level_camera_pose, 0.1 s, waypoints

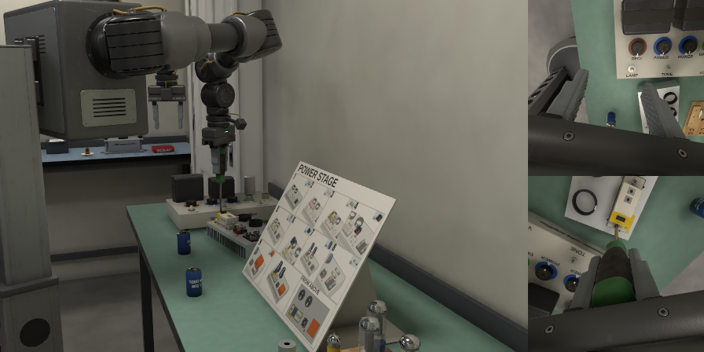R -129 290 1583, 0 100 0, -44 0 -90, 29. L -295 178 1729, 0 100 0, 100 0 8, 60. Base. Camera 490, 0 19 98, 100 1 0
R468572646500600500456500410029 L426545682500600500600500508060 B500500500

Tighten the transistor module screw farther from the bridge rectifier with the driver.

R468573646500600500401500485000 L426545683500600499600500509060
